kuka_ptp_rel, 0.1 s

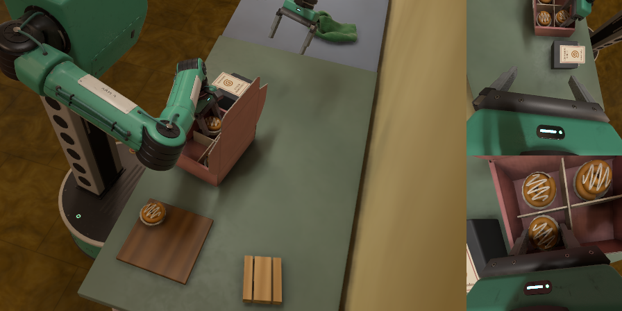R joints 76 5 -109 112 -130 87 119, 418 71 49, 36 -3 -93, -8 -100 0, 64. L joints 49 57 -33 99 101 -102 114, 545 336 253, -12 -49 -86, -97 23 0, 110. Torso joints 698. Base. Camera 861 -762 1113, -24 56 -79, 89 45 4

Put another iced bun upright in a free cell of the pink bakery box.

R: PTP_REL {A1 -0.54, A2 0.03, A3 -0.52, A4 -0.41, A5 -0.69, A6 -0.42, A7 0.04}
R: GRIP(64.0)
